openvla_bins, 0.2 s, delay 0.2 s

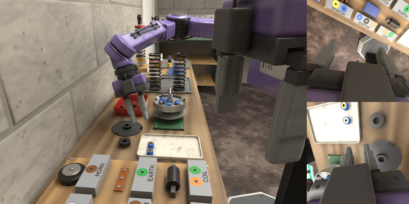R -42 46 652, 27 96 6, -96 26 9, 27. L 105 21 237, 1 92 38, -18 -37 91, 94. Base. Camera 352, -1 -92 -38

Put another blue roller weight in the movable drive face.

135 135 115 108 96 124 73 128 128 128 128 128 128 255 128 128 128
